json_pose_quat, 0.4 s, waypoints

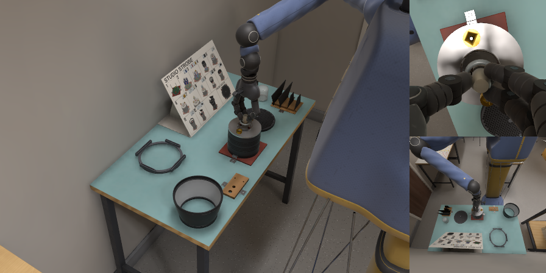R 571 -336 947, -1 0 -100, 95 -31 -1, 12, tips 0 -17 177, 15 17 177, -15 18 178. Base. Camera -36 996 2070, 40 -65 -65, -85 -52 0
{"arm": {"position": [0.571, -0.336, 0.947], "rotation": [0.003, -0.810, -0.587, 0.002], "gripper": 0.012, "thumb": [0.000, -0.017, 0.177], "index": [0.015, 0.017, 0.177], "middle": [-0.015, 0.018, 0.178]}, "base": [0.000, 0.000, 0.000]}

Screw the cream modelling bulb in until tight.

{"arm": {"position": [0.573, -0.338, 0.948], "rotation": [0.003, -0.726, -0.688, 0.002], "gripper": 0.014, "thumb": [0.000, -0.019, 0.177], "index": [0.015, 0.019, 0.177], "middle": [-0.015, 0.020, 0.178]}}
